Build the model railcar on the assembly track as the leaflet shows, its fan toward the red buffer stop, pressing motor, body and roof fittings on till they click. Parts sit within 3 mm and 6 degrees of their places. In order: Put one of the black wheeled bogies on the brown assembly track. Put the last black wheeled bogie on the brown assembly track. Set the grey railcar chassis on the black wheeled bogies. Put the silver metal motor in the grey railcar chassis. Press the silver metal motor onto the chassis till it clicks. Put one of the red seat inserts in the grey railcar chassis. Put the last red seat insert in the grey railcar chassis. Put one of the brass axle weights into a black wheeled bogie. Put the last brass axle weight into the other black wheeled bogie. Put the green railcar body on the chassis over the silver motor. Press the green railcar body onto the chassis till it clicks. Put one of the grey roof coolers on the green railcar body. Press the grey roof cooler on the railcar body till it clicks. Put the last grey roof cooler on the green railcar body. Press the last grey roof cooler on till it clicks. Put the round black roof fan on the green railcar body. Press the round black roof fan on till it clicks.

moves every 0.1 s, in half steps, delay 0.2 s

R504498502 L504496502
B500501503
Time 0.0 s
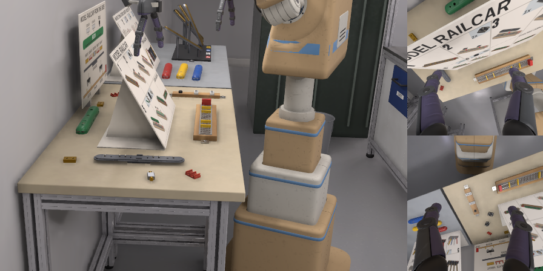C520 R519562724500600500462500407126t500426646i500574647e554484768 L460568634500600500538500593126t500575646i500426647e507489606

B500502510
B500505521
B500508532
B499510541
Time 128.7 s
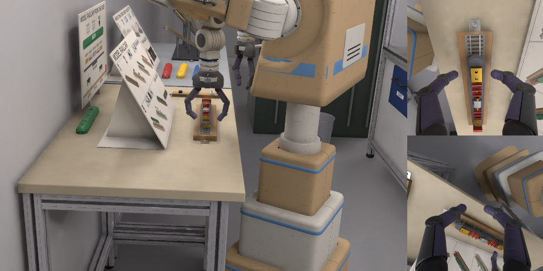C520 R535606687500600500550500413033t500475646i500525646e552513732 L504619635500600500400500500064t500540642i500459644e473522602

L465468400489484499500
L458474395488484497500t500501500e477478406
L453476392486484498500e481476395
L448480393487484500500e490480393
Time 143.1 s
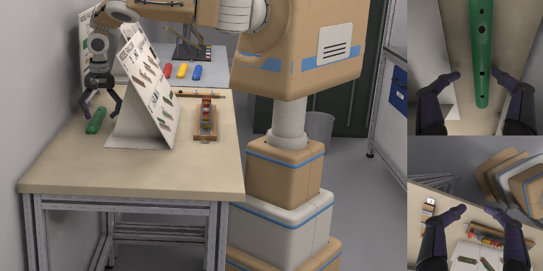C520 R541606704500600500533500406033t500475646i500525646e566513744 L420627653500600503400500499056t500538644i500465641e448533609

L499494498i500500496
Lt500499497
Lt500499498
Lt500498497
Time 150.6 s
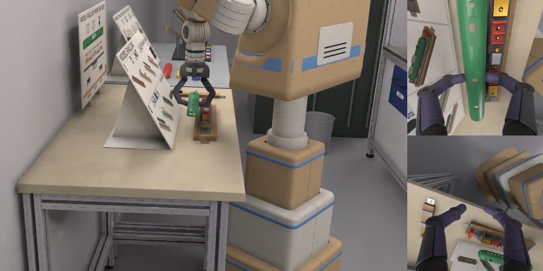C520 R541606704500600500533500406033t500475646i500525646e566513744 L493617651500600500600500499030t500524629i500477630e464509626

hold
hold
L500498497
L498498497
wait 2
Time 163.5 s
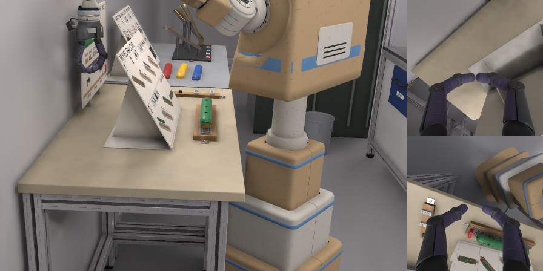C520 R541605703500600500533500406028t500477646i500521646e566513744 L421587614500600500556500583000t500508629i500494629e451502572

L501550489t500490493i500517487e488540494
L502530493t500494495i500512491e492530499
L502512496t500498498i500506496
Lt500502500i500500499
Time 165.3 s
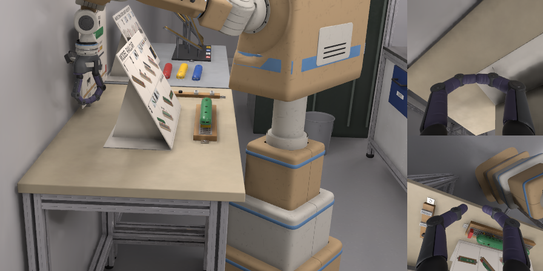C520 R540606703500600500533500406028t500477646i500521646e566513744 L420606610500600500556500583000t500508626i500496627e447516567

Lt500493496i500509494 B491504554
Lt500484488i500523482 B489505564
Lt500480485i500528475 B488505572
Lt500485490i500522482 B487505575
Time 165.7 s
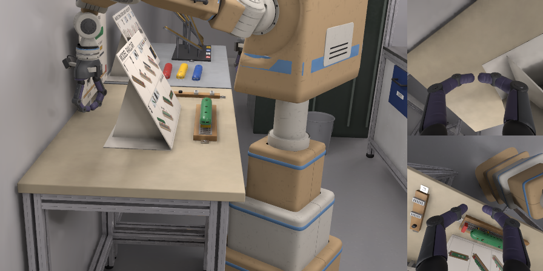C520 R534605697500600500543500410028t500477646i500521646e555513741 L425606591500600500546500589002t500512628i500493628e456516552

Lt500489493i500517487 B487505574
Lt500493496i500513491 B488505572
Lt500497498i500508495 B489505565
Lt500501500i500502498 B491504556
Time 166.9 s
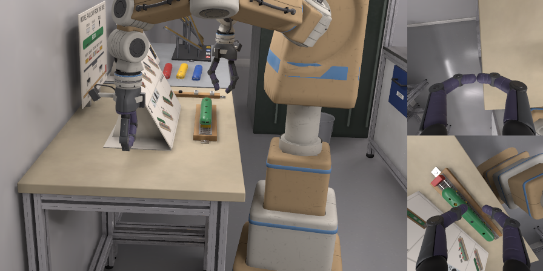C520 R516606670500600500576500435028t500477646i500521646e518513718 L459606529500600500507500600000t500509626i500496626e503516506

Lt500493495i500514490
Lt500496498i500509494
Lt500500499i500503498
Lt500504502i500497501
Lt500506503i500494503
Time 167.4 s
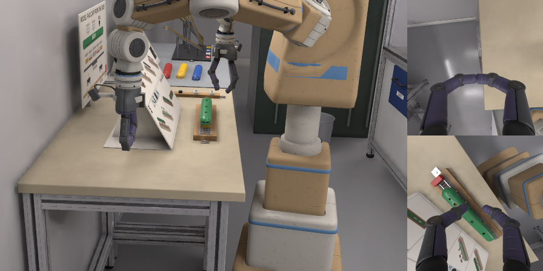C520 R516605670500600500576500435028t500477646i500521646e518513718 L459606529500600500507500600000t500508626i500496626e503516506

R502498506500498500500
R501502517500494500500 Lt500497498i500505497
R500506536500490500500 Lt500486491i500519486
R499510557500482500500 Lt500479484i500528475
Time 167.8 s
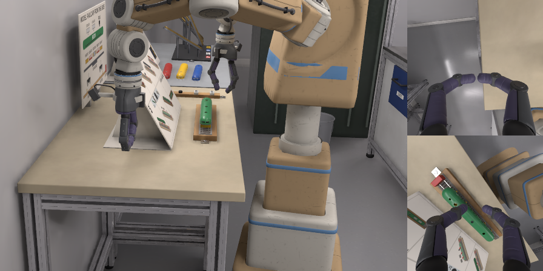C520 R516606670500600500576500435028t500477646i500521646e518513718 L459606529500600500507500600004t500513628i500492628e503516506

R496512575500476500500 Lt500484489i500522481
R493516595500470500500 Lt500488493i500518486
R490518607501466502500 Lt500492495i500514490
R491518614501464502500 Lt500496497i500509494
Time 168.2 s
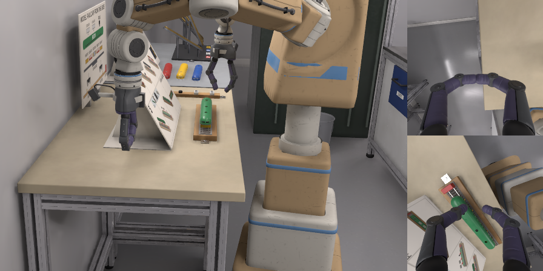C520 R515608681501600500583500445028t500477646i500522646e523516729 L459606529500600500507500600000t500507625i500496626e503516506

R492520616500464500500e572516575 Lt500500499i500504498
R491520617500464500500 Lt500504502i500498501
R491518614501466502500 Lt500506503i500494503
R492516609501468502500
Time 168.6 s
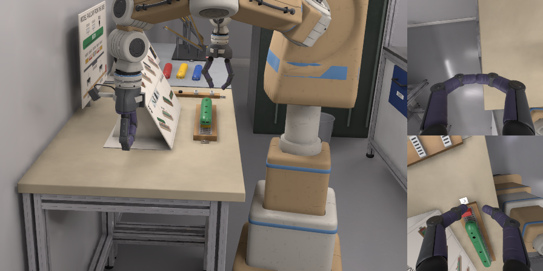C520 R513612704501600500594499467028t500477646i500522646e537520746 L459606529500600500507500600000t500508626i500496626e503516506

R493514600501472502500 Lt500497498i500504497
R493512587501478502500 Lt500486491i500519486
R495510565501484502500 Lt500479484i500528475
R495506542501488502500 Lt500484489i500522481
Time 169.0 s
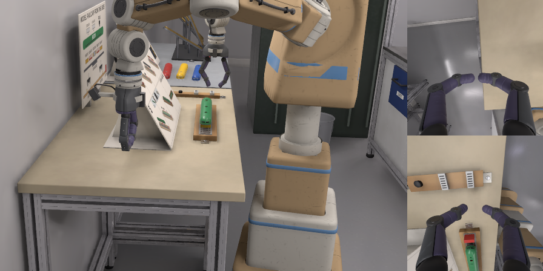C520 R511616727501600499599499489028t500477646i500522646e551524755 L459606529500600500507500600004t500513628i500492628e503516506

R497502522 Lt500488493i500518486
R500500510503498500500 Lt500492495i500514490
Lt500496497i500509494
Lt500500499i500504498
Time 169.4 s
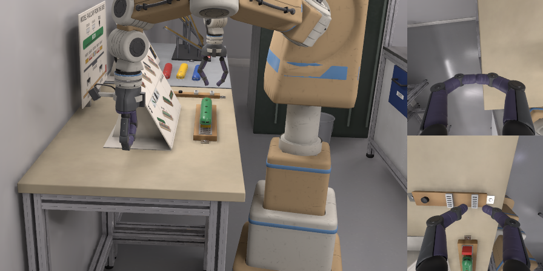C520 R510618738500600499600500498028t500477646i500522646e554525757 L459606529500600500507500600000t500507626i500496626e503516506

Lt500504502i500498501
Lt500506503i500494503
hold
R500496497 Lt500497498i500504497
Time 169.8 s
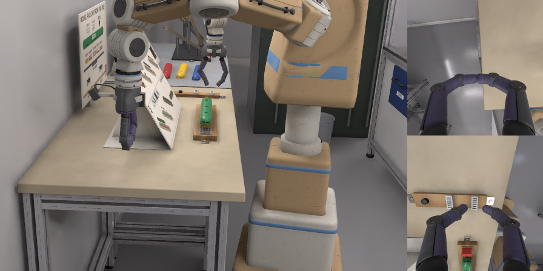C520 R510619738500600500600500498028t500477646i500522646e554525757 L459606529500600500507500600000t500509627i500496626e503516506

Lt500486491i500519486
Lt500479484i500528475
R503498498 Lt500484489i500522481
Lt500489493i500518486
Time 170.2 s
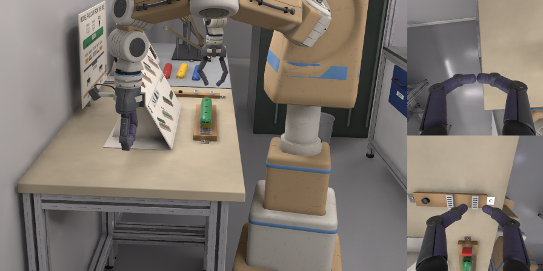C520 R510618738500600500600500498028t500477646i500522646e554525757 L459606529500600500507500600000t500509626i500496626e503516506

Lt500492495i500514490
R502508499 Lt500496497i500509494
R502520499498498501500e488504494 Lt500500499i500504498
R503528498 Lt500504502i500498501
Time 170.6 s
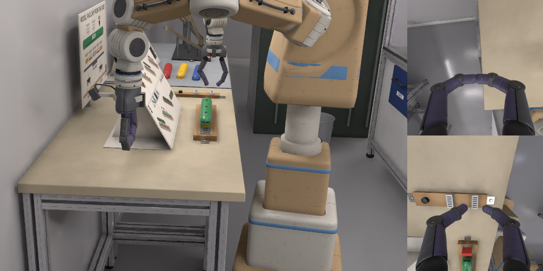C520 R510618738500600500600500498028t500477646i500522646e554525757 L459606529500600500507500600000t500507626i500496626e503516506

R502526499 Lt500506503i500494503
R503522500
R503516500 Lt500497498i500504497
R503510500 Lt500486491i500519486
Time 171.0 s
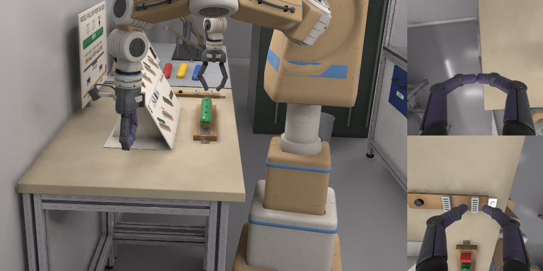C520 R510624737500600499600500499028t500477646i500522646e552527757 L459606529500600500507500600000t500511627i500495627e503515506

R502502499 Lt500479484i500528475
Lt500484489i500522481
Lt500488493i500518486
Rt500502501i500499501 Lt500492495i500514490
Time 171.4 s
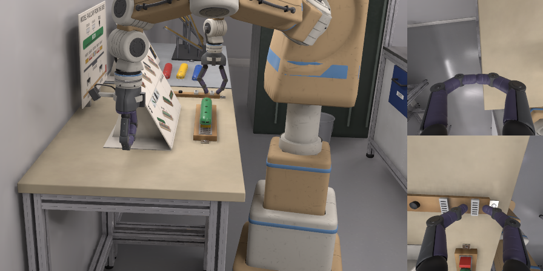C520 R510626737500600500600500499028t500477646i500522646e552528757 L459606529500600500507500600000t500508625i500496626e503515506

Rt500504500i500496500 Lt500496497i500509494
Lt500500499i500504498
Rt500506500i500495500 Lt500504502i500498501
Ri500495500 Lt500506503i500494503
Rt500505500
Rt500506500i500495500 Lt500497498i500504497
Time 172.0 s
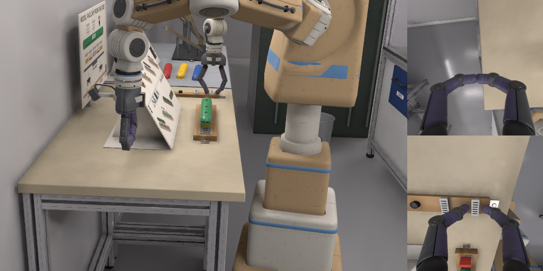C520 R510626737500600500600500499022t500481646i500519646e552528757 L459606529500600500507500600000t500509626i500496626e503515506

Ri500495500 Lt500486491i500519486
Rt500505500i500495500 Lt500479484i500528475
Rt500503498i500496498 Lt500484489i500522481
Rt500506497i500492496 Lt500489493i500518486
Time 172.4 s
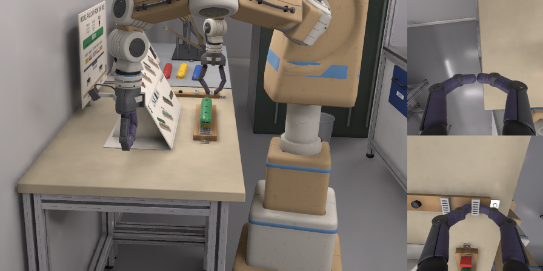C520 R509626737499600500600501499014t500485647i500515647e552528757 L459606529500600500507500600000t500509626i500496626e503515506

Rt500507497i500490496 Lt500492495i500514490
Lt500496497i500509494
Ri500491497 Lt500500499i500504498
Lt500504502i500498501
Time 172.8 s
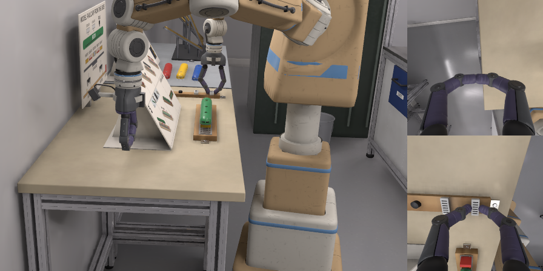C520 R510626737499600499600501499012t500486646i500514646e552528757 L459606529500600500507500600000t500507626i500496626e503515506

Lt500506503i500494503
hold
Lt500497498i500504497
R506494501 Lt500486491i500519486
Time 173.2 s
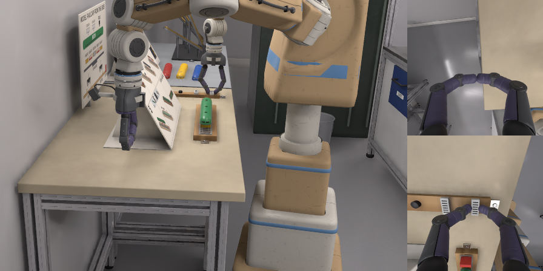C520 R510626737499600500600501499012t500486646i500514646e552528757 L459606529500600500507500600000t500511627i500495627e503515506

R506482501 Lt500479484i500528475
R503468490 Lt500484489i500522481
R501456476 Lt500488493i500518486
R500454449 Lt500492495i500514490
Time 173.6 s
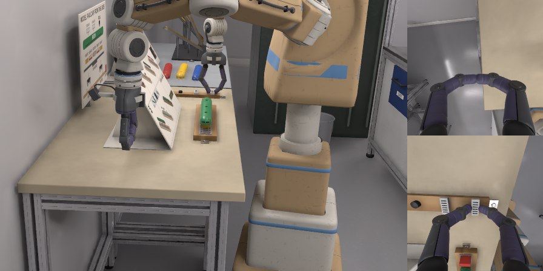C520 R510625737500600499600500499012t500486646i500514646e553528757 L459606529500600500507500600000t500508625i500496626e503515506

R501456420 Lt500496497i500509494
R500464400 Lt500500499i500504498
R500470390e434470452 Lt500504502i500498501
R502474386e428470442 Lt500506503i500494503
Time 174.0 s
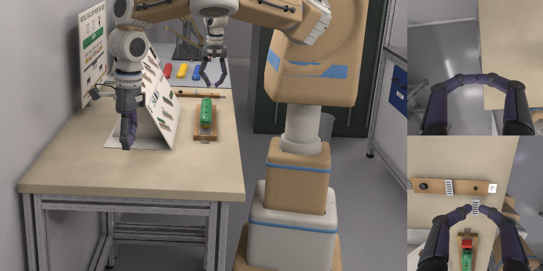C520 R510616727499600500600501499012t500486646i500514646e550523755 L459606529500600500507500600000t500507626i500496626e503515506

R503474385e428478435
R502478384 Lt500497498i500504497
R499482386 Lt500486491i500519486
R497486383 Lt500479484i500528475
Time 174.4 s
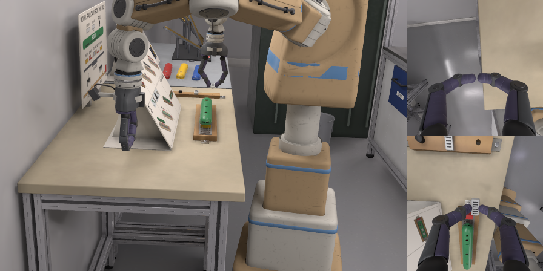C520 R509611703499600500600501499012t500486646i500514646e535518744 L459606529500600500507500600004t500513628i500492628e503516506

R494490383 Lt500484489i500522481
R491494382 Lt500489493i500518486
R488496382e453500389 Lt500492495i500514490
R490498388e466498392 Lt500496497i500509494
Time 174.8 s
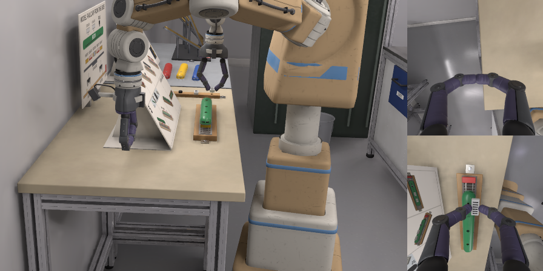C520 R508608679500600500600500499012t500486646i500514646e521516725 L459606529500600500507500600000t500507625i500496626e503516506

R491500395498498501500 Lt500500499i500504498
R491502408 Lt500504502i500498501
R493504424 Lt500506503i500494503
R496504447498498501500
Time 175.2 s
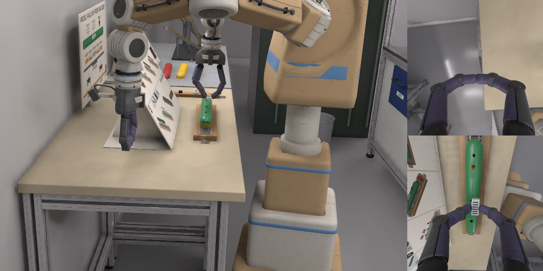C520 R505608654500600500600500499012t500486646i500514646e513516702 L459606529500600500507500600000t500508626i500496626e503516506

R499504470 Lt500497498i500504497
R502502486 Lt500486491i500519486
Lt500479484i500528475
Lt500484489i500522481
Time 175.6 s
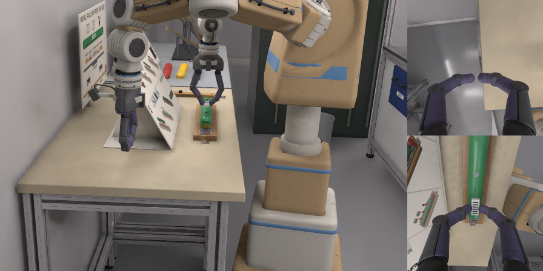C520 R503609642500600500600500500012t500486646i500514646e511518690 L459606529500600500507500600004t500513628i500492628e503516506

Lt500488493i500518486
Lt500492495i500514490
Lt500496497i500509494
Lt500500499i500504498
R504498505 Lt500504502i500498501
Lt500506503i500494503
R502498503
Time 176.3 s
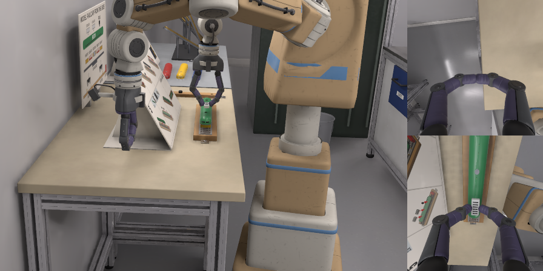C520 R503610641500600500600500500012t500486646i500514646e511518690 L459606529500600500507500600000t500508626i500496626e503516506

Lt500497498i500504497
Lt500486491i500519486
Lt500479484i500528475
Lt500484489i500522482
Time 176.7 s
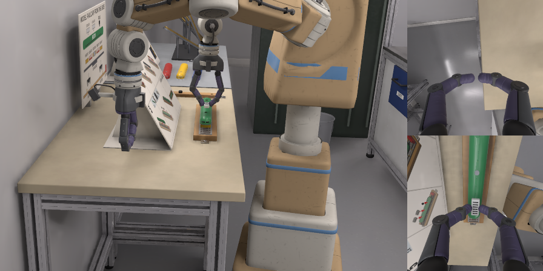C520 R503610642500600500600500500012t500486646i500514646e511518690 L459606529500600500507500600004t500513628i500492628e503516506

R502500503 Lt500489493i500518486
R501506504500502500500 Lt500493495i500514490
R501512504500504500500 Lt500497497i500508494
R502512503 Lt500501500i500503498
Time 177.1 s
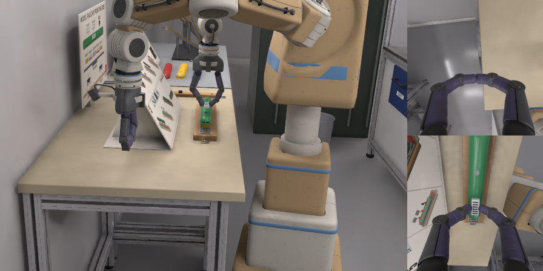C520 R503610642500600500600500500012t500486646i500514646e511518690 L459606529500600500507500600000t500507626i500496626e503516506

R502508503 Lt500504502i500497502
R501506502 Lt500505503i500494503
R501506502 Li500494503
R504506502 Lt500496498i500505497
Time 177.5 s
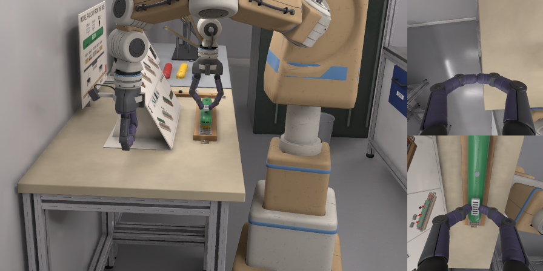C520 R503613642500600500600500499012t500486646i500514646e511520690 L459606529500600500507500600000t500511627i500495627e503516506

R504506502 Lt500486491i500519486
Lt500479485i500528475
Lt500484488i500523480
Lt500489492i500518485
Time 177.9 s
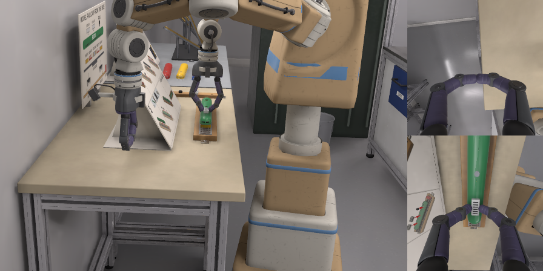C520 R503614642500600500600500499012t500486646i500514646e511521690 L459606529500600500507500600000t500508626i500496626e503516506

Lt500493495i500514490
Rt500505498i500494498 Lt500496497i500509493
Rt500501500i500499500 Lt500500499i500503498
Rt500498500i500501500 Lt500504502i500497501
Rt500496500i500503500 Lt500506503i500494503
Rt500493500i500506500 Li500494503
Rt500493500i500507500 Lt500497498i500505497
Rt500496500i500504500 Lt500486491i500519486
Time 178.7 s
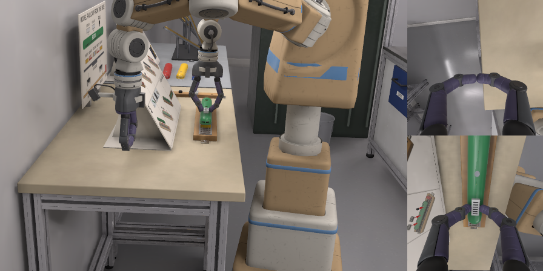C520 R503614642500600500600500499015t500484646i500516646e511521690 L459606529500600500507500600000t500511627i500494627e503516506

Lt500479485i500528475
Lt500484489i500522481
Lt500488493i500518486
Lt500492495i500514490
